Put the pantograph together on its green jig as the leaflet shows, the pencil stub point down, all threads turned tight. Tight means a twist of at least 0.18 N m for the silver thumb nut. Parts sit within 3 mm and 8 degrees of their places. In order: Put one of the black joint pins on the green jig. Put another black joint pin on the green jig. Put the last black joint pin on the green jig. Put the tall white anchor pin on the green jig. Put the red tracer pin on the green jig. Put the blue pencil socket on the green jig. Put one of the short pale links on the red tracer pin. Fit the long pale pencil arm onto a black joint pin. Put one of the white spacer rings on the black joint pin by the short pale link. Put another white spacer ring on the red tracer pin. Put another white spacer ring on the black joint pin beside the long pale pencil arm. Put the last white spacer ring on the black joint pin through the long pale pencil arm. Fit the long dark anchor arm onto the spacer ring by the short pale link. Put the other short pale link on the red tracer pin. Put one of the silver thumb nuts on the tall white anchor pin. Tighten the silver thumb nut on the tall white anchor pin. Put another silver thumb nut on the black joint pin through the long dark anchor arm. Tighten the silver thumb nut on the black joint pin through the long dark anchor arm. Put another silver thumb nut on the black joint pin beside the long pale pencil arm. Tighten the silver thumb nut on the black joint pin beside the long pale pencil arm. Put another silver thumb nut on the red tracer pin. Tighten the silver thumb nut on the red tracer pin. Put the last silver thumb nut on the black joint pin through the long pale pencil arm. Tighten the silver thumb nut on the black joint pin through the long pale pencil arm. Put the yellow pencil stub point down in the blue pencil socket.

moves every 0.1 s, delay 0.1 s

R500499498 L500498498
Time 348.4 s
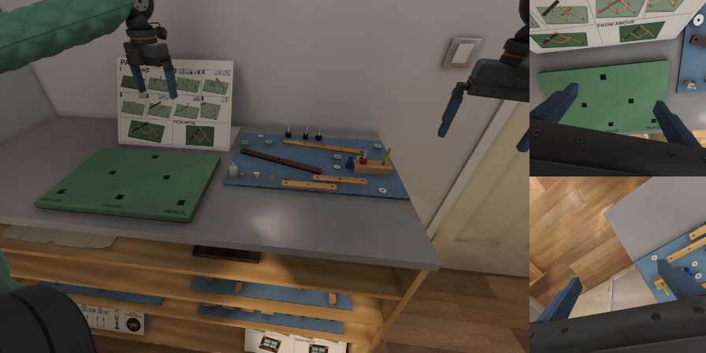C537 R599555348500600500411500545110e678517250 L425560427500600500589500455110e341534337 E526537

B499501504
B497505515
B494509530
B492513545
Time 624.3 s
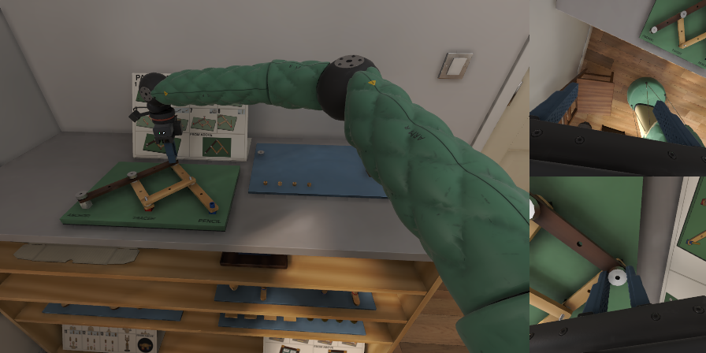C535 R429602422500600500504500600025e543530368 L354497334500600500599500511110e319500228 E494534

R500498499501556500500
R501498499501555501500
R501498500500557501500
R501498500500556501500e486495497
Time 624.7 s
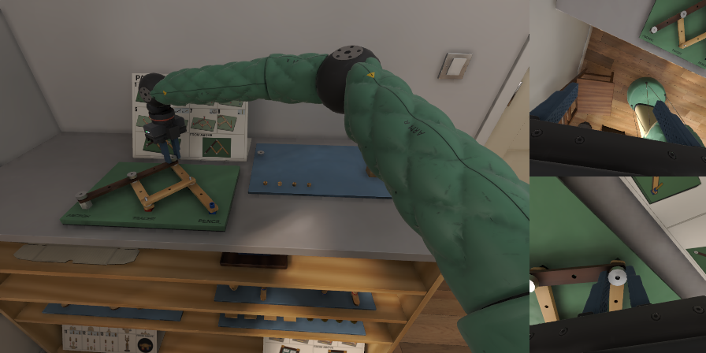C535 R429602422500600501574500567025e542525367 L354497334500600500599500511110e319500228 E494534

R501498499500556500500
R501499499500556500500
R501499499500556500500
R501498499500555500500
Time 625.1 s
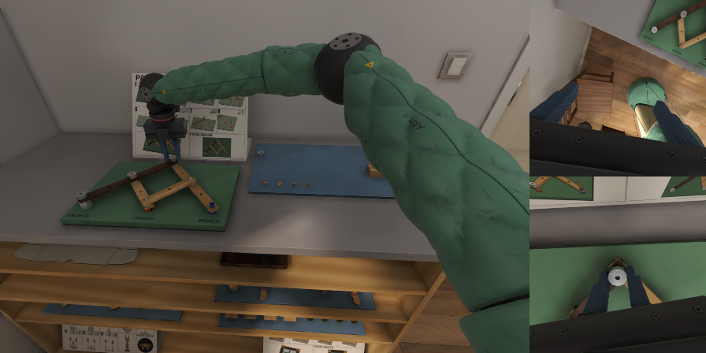C535 R429602422500600500600500502025e540521365 L354497334500600500599500511110e318500228 E494534

R501499499501556500500e485493495
R501498499500556500500
R501498499500556501500
R501498500500555501500
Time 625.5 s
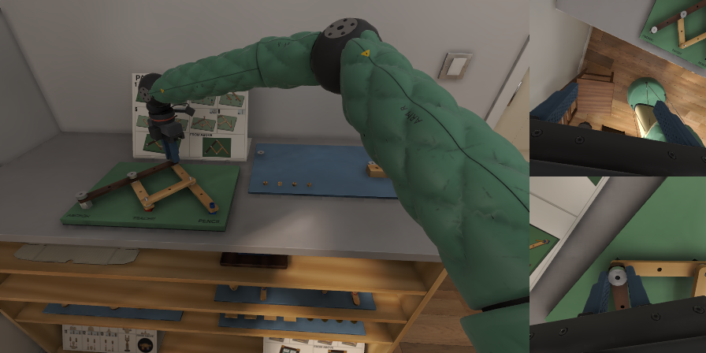C535 R429602422500600500565500424025e537515363 L354497334500600500599500511110e318500228 E494534

R501498499500557500500
R501498499500552500500
R501498499501533500500
R501498499501513500500
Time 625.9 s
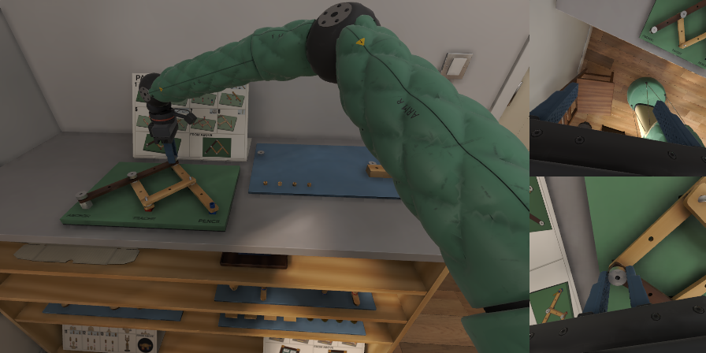C535 R429602422500600500501500400025e535511361 L354497334500600500599500511110e319500228 E494534

hold
hold
R502498500500498501510
R501498500500493501509
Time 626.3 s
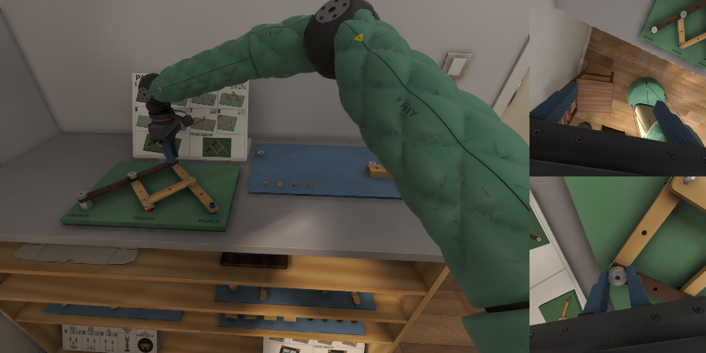C535 R429602422501600500490500401025e535510361 L355497334500600500599500511110e319499228 E494534

R501498499500475500500e495515504
R501498499500457500500
R502499499500446500500
R502499499500445500500
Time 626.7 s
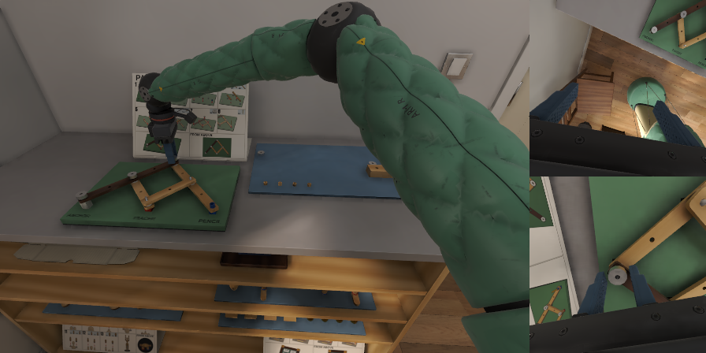C535 R429602422500600500523500403034e536512362 L355497334500600500599500511110e319500228 E494534

R501499499500443500500
R501499499500445500500e495520505
R501498499500445500500
R501498498500443500500
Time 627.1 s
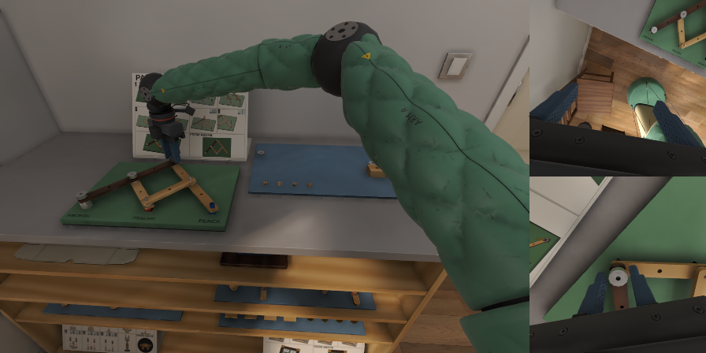C535 R429602422500600500585500448034e539518364 L354497334500600500599500511110e319500228 E494534

R502498499500445500500
R501498499500444500500
R501499499500445500500
R501499499500444500500
